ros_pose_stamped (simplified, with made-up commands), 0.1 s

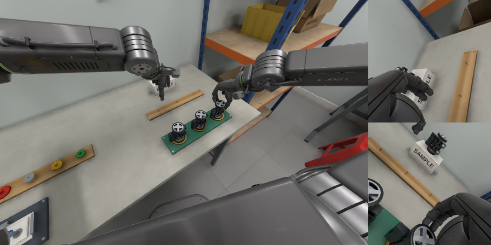R 433 -246 887, 0 -1 -100, 95 33 0, 37, tips 13 11 105, 20 60 106, 5 61 105, -8 36 47, -18 36 42. L 501 -41 933, 1 -1 -100, -94 35 -1, 64, tips 13 -1 105, 20 -77 106, 6 -78 106, -8 -34 55, -18 -33 50. Base. Camera 125 -20 1224, 59 -15 -80, -25 -97 0
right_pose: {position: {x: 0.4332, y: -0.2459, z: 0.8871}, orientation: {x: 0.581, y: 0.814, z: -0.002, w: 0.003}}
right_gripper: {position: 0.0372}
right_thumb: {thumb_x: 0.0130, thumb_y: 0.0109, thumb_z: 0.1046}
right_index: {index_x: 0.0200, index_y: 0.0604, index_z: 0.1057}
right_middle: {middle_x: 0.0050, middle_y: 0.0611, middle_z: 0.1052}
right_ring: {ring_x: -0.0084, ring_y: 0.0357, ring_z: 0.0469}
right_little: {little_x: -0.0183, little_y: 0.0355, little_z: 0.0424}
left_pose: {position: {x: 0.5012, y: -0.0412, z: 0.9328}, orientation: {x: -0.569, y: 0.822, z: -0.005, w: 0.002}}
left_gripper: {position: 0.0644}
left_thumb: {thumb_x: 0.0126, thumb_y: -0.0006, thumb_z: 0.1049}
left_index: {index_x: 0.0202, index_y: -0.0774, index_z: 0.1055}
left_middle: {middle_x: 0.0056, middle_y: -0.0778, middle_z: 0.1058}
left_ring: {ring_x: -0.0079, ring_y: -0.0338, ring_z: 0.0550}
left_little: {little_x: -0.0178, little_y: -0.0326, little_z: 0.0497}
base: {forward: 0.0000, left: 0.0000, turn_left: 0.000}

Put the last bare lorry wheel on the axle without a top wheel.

right_pose: {position: {x: 0.4335, y: -0.2455, z: 0.8863}, orientation: {x: 0.577, y: 0.817, z: -0.002, w: 0.002}}
right_gripper: {position: 0.0230}
right_thumb: {thumb_x: 0.0125, thumb_y: 0.0144, thumb_z: 0.1041}
right_index: {index_x: 0.0200, index_y: 0.0579, index_z: 0.1052}
right_middle: {middle_x: 0.0050, middle_y: 0.0591, middle_z: 0.1047}
right_ring: {ring_x: -0.0089, ring_y: 0.0351, ring_z: 0.0474}
right_little: {little_x: -0.0179, little_y: 0.0351, little_z: 0.0428}
left_pose: {position: {x: 0.5014, y: -0.0414, z: 0.9327}, orientation: {x: -0.570, y: 0.822, z: -0.005, w: 0.002}}
left_gripper: {position: 0.0645}
left_thumb: {thumb_x: 0.0126, thumb_y: -0.0007, thumb_z: 0.1050}
left_index: {index_x: 0.0201, index_y: -0.0769, index_z: 0.1053}
left_middle: {middle_x: 0.0055, middle_y: -0.0774, middle_z: 0.1058}
left_ring: {ring_x: -0.0079, ring_y: -0.0338, ring_z: 0.0551}
left_little: {little_x: -0.0176, little_y: -0.0327, little_z: 0.0498}
base: {forward: 0.0000, left: -0.0001, turn_left: 0.000}
